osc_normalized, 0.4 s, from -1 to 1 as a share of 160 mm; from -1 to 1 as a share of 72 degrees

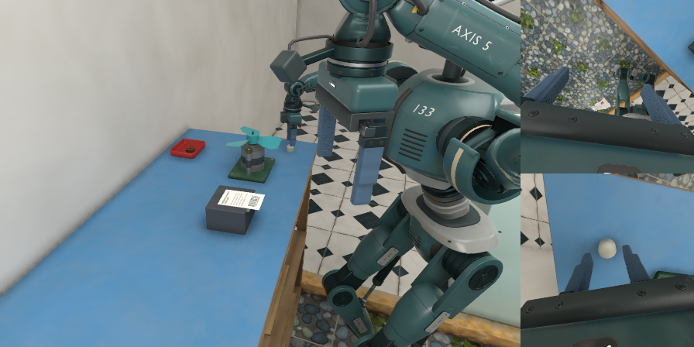R 249 -516 44, 0 1 -100, 5 100 1, 46. L 441 370 415, 1 0 -100, 0 -100 0, 110. Base. Camera 619 747 635, -17 -85 -49, -98 19 1

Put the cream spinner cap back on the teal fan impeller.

[0.000, -0.003, -0.153, 0.000, 0.000, 0.000, 0.16, 0.000, 0.000, 0.000, 0.000, 0.000, 0.000, -1.00, 0.000, 0.000, 0.000]
